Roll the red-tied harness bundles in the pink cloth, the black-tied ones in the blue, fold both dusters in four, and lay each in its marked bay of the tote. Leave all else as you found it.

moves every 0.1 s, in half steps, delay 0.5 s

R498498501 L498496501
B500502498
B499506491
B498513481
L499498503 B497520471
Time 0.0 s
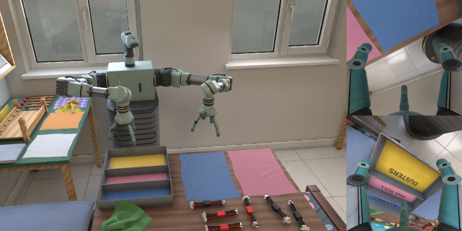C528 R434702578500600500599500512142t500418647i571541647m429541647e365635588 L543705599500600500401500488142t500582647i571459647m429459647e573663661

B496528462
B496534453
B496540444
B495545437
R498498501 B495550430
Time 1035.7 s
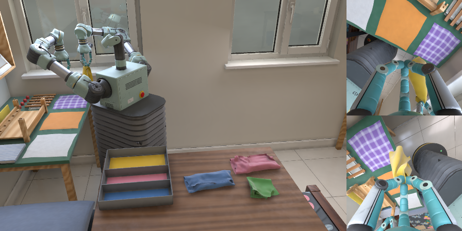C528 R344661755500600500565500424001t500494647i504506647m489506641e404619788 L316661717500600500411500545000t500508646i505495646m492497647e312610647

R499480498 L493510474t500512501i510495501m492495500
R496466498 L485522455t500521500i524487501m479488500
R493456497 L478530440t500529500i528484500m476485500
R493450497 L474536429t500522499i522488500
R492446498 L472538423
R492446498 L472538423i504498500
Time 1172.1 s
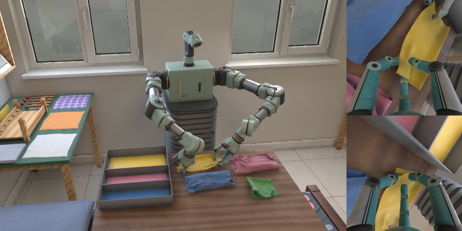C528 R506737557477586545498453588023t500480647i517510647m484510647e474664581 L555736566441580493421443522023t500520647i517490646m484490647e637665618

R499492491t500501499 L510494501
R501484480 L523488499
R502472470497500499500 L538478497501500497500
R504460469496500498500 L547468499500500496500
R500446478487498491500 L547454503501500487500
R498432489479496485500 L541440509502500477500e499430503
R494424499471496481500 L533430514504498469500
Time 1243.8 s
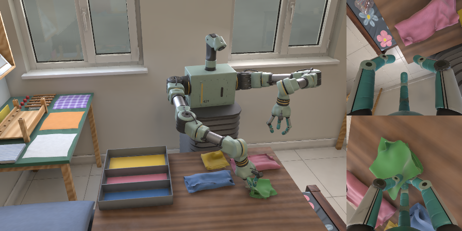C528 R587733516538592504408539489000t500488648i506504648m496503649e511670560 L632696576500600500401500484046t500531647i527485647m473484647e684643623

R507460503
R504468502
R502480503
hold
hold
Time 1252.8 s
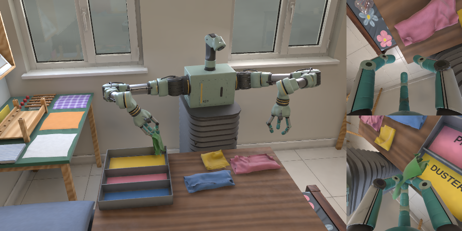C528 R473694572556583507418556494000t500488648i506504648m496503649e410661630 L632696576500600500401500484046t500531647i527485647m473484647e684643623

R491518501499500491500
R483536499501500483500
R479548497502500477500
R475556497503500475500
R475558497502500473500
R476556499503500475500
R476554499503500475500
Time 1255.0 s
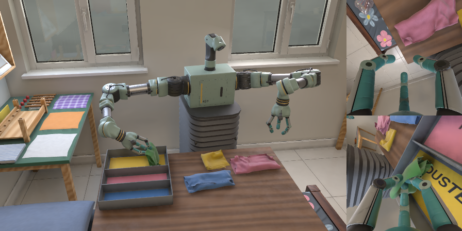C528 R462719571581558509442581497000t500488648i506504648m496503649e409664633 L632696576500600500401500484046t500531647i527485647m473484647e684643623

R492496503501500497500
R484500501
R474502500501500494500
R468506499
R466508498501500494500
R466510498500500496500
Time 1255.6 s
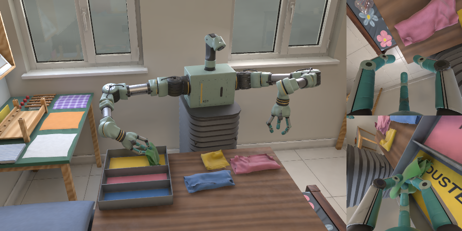C528 R462719571581558510442581497000t500488648i506504648m496503649e409664632 L632696576500600500401500484046t500531647i527485647m473484647e684643623

R466512498500500496500
R468514499500500496500
R471518499
R472520501
R474522500
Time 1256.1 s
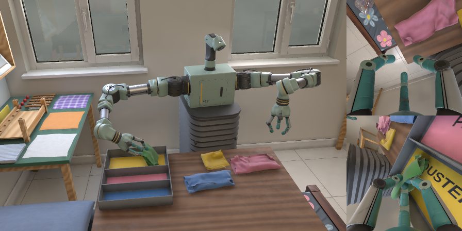C528 R456720570583555510445583497000t500488648i506504648m496503649e410664631 L631696576500600500401500484046t500531647i527485647m473484647e684643623

R477524501
R483522499
R488516500
hold
hold
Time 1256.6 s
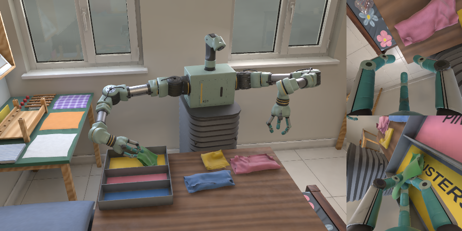C528 R450724570584554510446584497000t500488648i506504648m496503649e410665628 L631696576500600500401500484046t500531647i527485647m473484647e684643623

hold
hold
R499502503
R497506502
R494514502
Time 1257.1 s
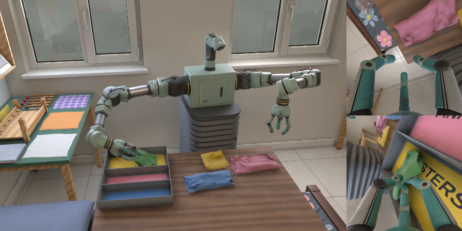C528 R448728569584554510446584497000t500488648i506504648m496503649e411666626 L632696576500600500401500484046t500531647i527485647m473484647e684643623

R493520500
R494524502
R497526502499500503500
R499526503
R501524502
R503518501499500503500
R503514501
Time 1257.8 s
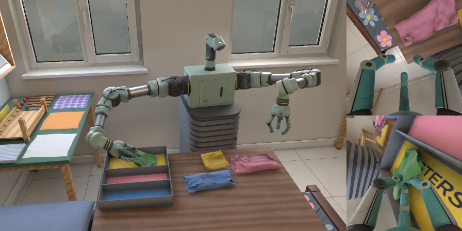C528 R447730569584554510446584497000t500488648i506504648m496503649e411667625 L632696576500600500401500484046t500531647i527485647m473484647e684643623

hold
hold
hold
hold
R507496503
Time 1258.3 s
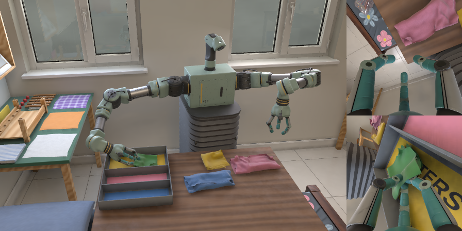C528 R446735569583555510445583497000t500488648i506504648m496503649e412668623 L631696576500600500401500484046t500531647i527485647m473484647e684643623

R511496502499500503500
R517496504
R521496503
R524496504499500503500
R525494503499500503500
R522494505500500504500
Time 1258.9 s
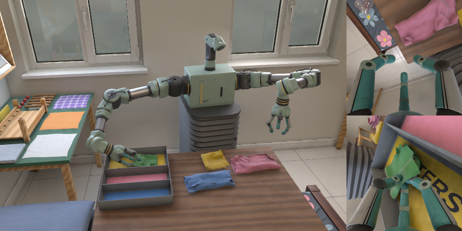C528 R447736569583556510444583497000t500488648i506504648m496503649e412668623 L631696576500600500401500484046t500531647i527485647m473484647e684643623

R518496503
R512496504
hold
hold
hold
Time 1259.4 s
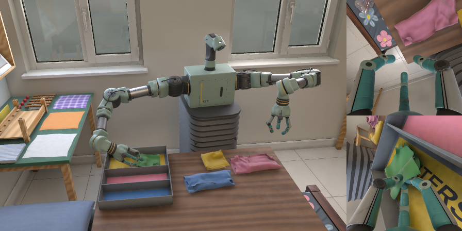C528 R451736570581558510442582497000t500488648i506504648m496503649e412667625 L632696576500600500401500484046t500531647i527485647m473484647e684643623

Rt500528482i470481472m532480470
Rt500521487i478486481m523486480
Rt500505495i496496493m503497493
Rt500494498i509504498m488505498
Rt500492499i511505499m487506498
Rt500492500i512505501m486506500
Ri507503501m493504500
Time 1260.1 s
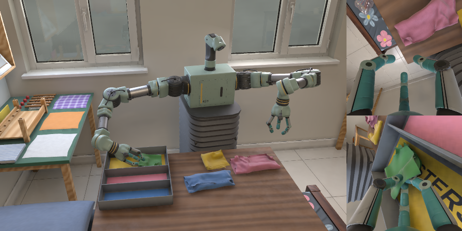C528 R452736570581558510442581497000t500488648i506505648m496504649e411667625 L631696576500600500401500484046t500531647i527485647m473484647e684643623

Rt500499501i502501501m498501501
Rt500501500
Rt500501500
Rm501499500
hold
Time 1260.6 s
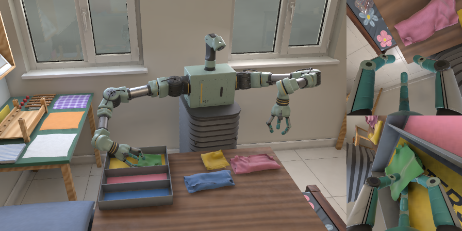C528 R452736570581558510442581497024t500480647i517510647m482510647e411667625 L632696576500600500401500484046t500531647i527485647m473484647e684643623

hold
R497498502
R491498501
R484496501
R478494500
R473492498
R470490498
R466486498
R464478499
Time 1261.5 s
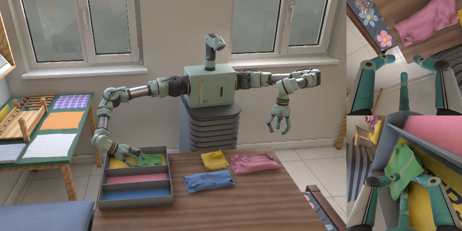C528 R451736570581558510442581497023t500481646i517510647m483509647e411667625 L632696576500600500401500484046t500531647i527485647m473484647e684643623

R464462499
R467446500499500503500
R479432501498500515500
R492422503496498531500
R507414503495498544500
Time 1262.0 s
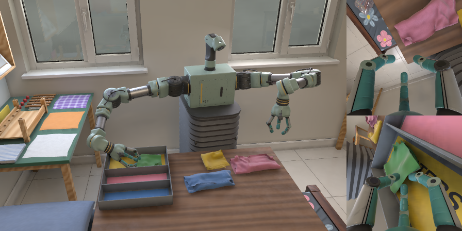C528 R444734569581558510442581497023t500481646i517510647m483509647e412667624 L631696576500600500401500484046t500531647i527485647m473484647e684643623

R514408503494500549500
R518414503493502545500
R519428504494502535500
R514452503495500522500
hold
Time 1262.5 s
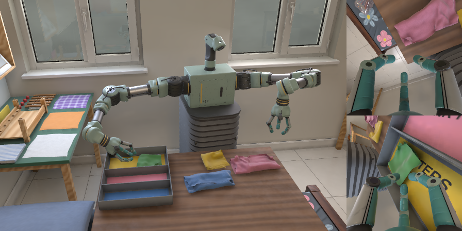C528 R441723569573567510433574496023t500481646i517510647m483509647e410664630 L631696576500600500401500484046t500531647i527485647m473484647e684643623

R504488502500500504500
hold
hold
hold
R511494502503506501500t500491500i507504500m493505500
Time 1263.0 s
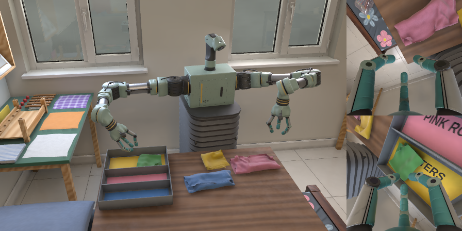C528 R443711569556583506418556493023t500481646i517510647m483509647e409661636 L632696576500600500401500484046t500531647i527485647m473484647e684643623

R518490503507514503500
R532486501512524504500
R540482503516534506500
R547480503520540509500
R552480503520544509500m499500500
R554480503523544509500
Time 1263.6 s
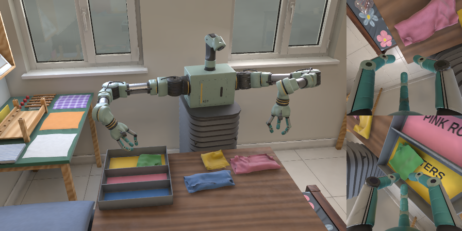C528 R444711569556583507417556497033t500474646i521512647m479512647e409661636 L631696576500600500401500484046t500531647i527485647m473484647e684643623

R553482502523546509500
R553482502523546509500
R553484502523546509500
R554486503521546508500
R554486503521546508500
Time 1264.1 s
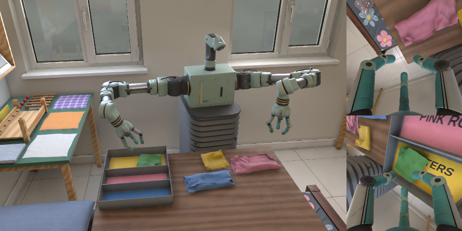C528 R452708569552585503417550524039t500472646i524514647m476514647e409661637 L632696576500600500401500484046t500531647i527485647m473484647e684643623

R553488504521546508500
R554488503523544509500
R554490503523544509500
R555490500523544509500
R553492502521546510500
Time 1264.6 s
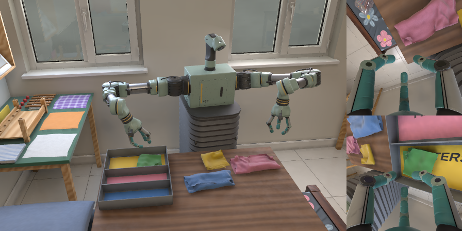C528 R462705569548588501427539555040t500472646i524514647m476514647e409661634 L632696576500600500401500484046t500531647i527485647m473484647e684643623

R554492503523546509500
R554494503521546510500
R554494503523546509500
R556496502523546509500e519494445 Le499500498
R556496502523546509500
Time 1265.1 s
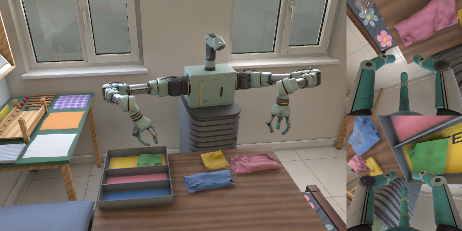C528 R472704569542591501445525580040t500472646i524514647m476514647e410661628 L632696576500600500401500484046t500531647i527485647m473484647e684643623

R556496502520546509500
R556496502520546509500
R556496502517546508500
R554498503514546507500
R540498503509534506500
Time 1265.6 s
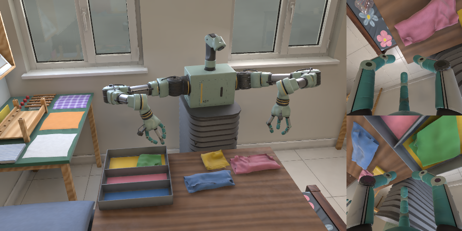C528 R483704570537593503471509595040t500472646i524514647m476514647e413660619 L632696576500600500401500484046t500531647i527485647m473484647e684643623

hold
hold
hold
hold
hold
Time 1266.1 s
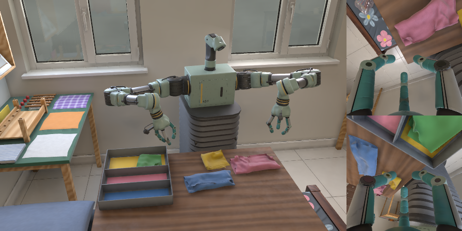C528 R492703570532595503498498600040t500472646i524514647m476514647e418659609 L632696576500600500401500484046t500531647i527485647m473484647e684643623

R518500503503516501500
R537500502507530503500
R553502502509542506500
R560504502510546508500
R562506501511548510500
R563508502510550508500
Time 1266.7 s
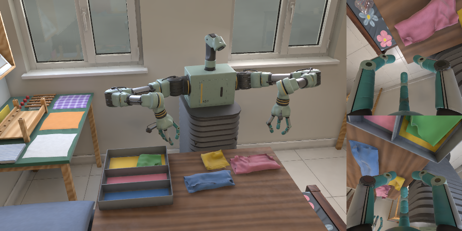C528 R494703570532595502505496600040t500472646i524514647m476514647e418659608 L632696576500600500401500484046t500531647i527485647m473484647e684643623

R562510501512550507500
R563510502512550507500
R562512501512550507500e559498433
R562514501510550508500
R560516502510550508500
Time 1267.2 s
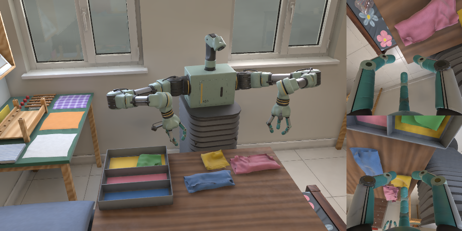C528 R504705570528596500531491595040t500472646i524514647m476514647e425659597 L632696576500600500401500484046t500531647i527485647m473484647e684643623

R559516503510550508500
R557518504510550508500
R554518503510550508500
R554520503510550508500
R553522504512550507500
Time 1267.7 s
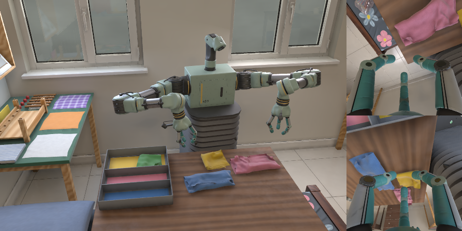C528 R517708569522598498564487576040t500472646i524514647m476514647e436660584 L632696576500600500401500484046t500531647i527485647m473484647e684643623

R550524504512548507500
R546526506510548508500
R542530506509542506500
R540538507506538506500
R538550507505530504500
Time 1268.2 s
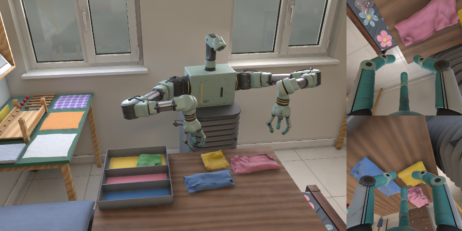C528 R526711570516599499584487553040t500472646i524514647m476514647e449662574 L632696576500600500401500484046t500531647i527485647m473484647e684643623

R535562506502526503500
R527560504502522503500
R519552504501516502500
R511532502501510502500
hold
